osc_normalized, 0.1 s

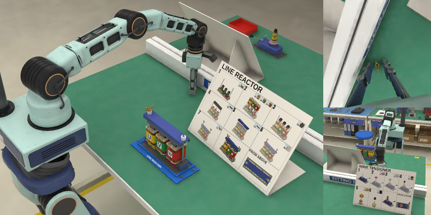R 712 51 22, 0 -1 -100, -78 -63 0, 34. Base. Camera -452 -1120 1165, 51 61 -61, 77 -64 0

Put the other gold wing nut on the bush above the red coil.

[0.000, 0.000, -0.003, 0.000, 0.000, 0.000, 1.00, 0.000, 0.000, 0.000]
